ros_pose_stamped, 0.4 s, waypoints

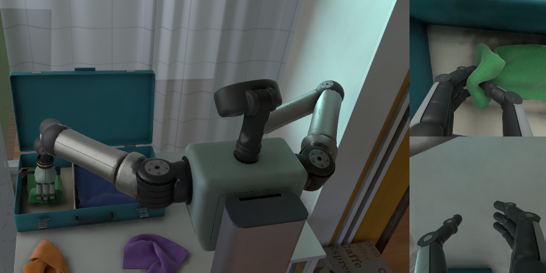R 379 -237 164, 10 -20 -97, -98 16 -14, 59, tips 0 -39 145, 23 38 147, 0 38 146, -23 38 147. L 549 556 56, -8 7 -99, 100 1 -8, 9, tips 0 9 142, 23 -9 145, 0 -17 148, -23 -10 145. Base. Camera -753 440 1320, 75 -29 -59, -27 -95 13
right_pose: {position: {x: 0.3787, y: -0.2373, z: 0.1641}, orientation: {x: 0.638, y: -0.762, z: 0.110, w: 0.023}}
right_gripper: {position: 0.0593}
right_thumb: {thumb_x: 0.0000, thumb_y: -0.0394, thumb_z: 0.1450}
right_index: {index_x: 0.0230, index_y: 0.0379, index_z: 0.1467}
right_middle: {middle_x: 0.0000, middle_y: 0.0376, middle_z: 0.1465}
right_ring: {ring_x: -0.0230, ring_y: 0.0376, ring_z: 0.1467}
left_pose: {position: {x: 0.5489, y: 0.5558, z: 0.0564}, orientation: {x: -0.704, y: -0.709, z: 0.002, w: 0.052}}
left_gripper: {position: 0.0087}
left_thumb: {thumb_x: 0.0000, thumb_y: 0.0093, thumb_z: 0.1420}
left_index: {index_x: 0.0230, index_y: -0.0093, index_z: 0.1455}
left_middle: {middle_x: 0.0000, middle_y: -0.0170, middle_z: 0.1476}
left_ring: {ring_x: -0.0230, ring_y: -0.0100, ring_z: 0.1451}
base: {forward: 0.0000, left: 0.0000, turn_left: 0.000}

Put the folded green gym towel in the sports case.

right_pose: {position: {x: 0.3788, y: -0.2381, z: 0.1638}, orientation: {x: 0.636, y: -0.763, z: 0.109, w: 0.019}}
right_gripper: {position: 0.0602}
right_thumb: {thumb_x: 0.0000, thumb_y: -0.0398, thumb_z: 0.1450}
right_index: {index_x: 0.0230, index_y: 0.0382, index_z: 0.1467}
right_middle: {middle_x: 0.0000, middle_y: 0.0385, middle_z: 0.1465}
right_ring: {ring_x: -0.0230, ring_y: 0.0384, ring_z: 0.1468}
left_pose: {position: {x: 0.5469, y: 0.5563, z: 0.0444}, orientation: {x: -0.703, y: -0.707, z: 0.029, w: 0.066}}
left_gripper: {position: 0.0000}
left_thumb: {thumb_x: 0.0000, thumb_y: -0.0090, thumb_z: 0.1315}
left_index: {index_x: 0.0230, index_y: 0.0014, index_z: 0.1408}
left_middle: {middle_x: 0.0000, middle_y: 0.0006, middle_z: 0.1403}
left_ring: {ring_x: -0.0230, ring_y: 0.0010, ring_z: 0.1400}
base: {forward: 0.0007, left: 0.0002, turn_left: 0.000}
